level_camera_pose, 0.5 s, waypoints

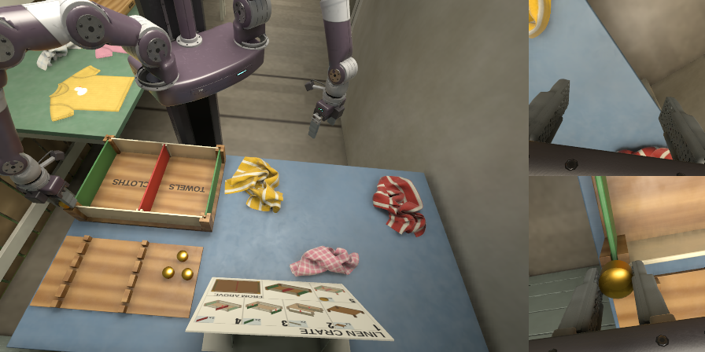R -582 722 357, 0 100 1, 100 0 -6, 33. L 248 621 634, 0 100 0, 75 0 66, 94. Base. Camera 1644, 5 83 55, 100 -6 0
R355681339500600501600500494033 L562655408500600500575500566094 B500500500

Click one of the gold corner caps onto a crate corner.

R355682339500600501600500494023
